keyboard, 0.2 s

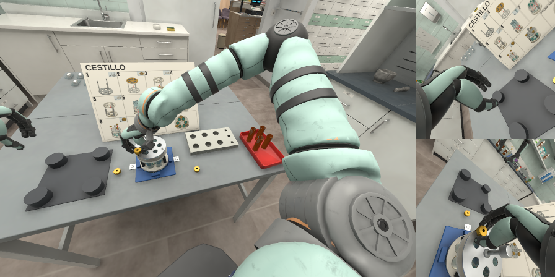R -189 380 297, 1 100 0, -98 1 21, 21, tips 12 23 104, 20 56 105, 5 56 105. L -418 293 243, 0 100 0, 30 0 -95, 28, tips 13 -19 105, 20 -59 106, 5 -60 106. Base. Camera 495, 7 71 70, 100 -9 0

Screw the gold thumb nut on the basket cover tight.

R> a2 q18 thumb 1 0 0 middle 0 0 1
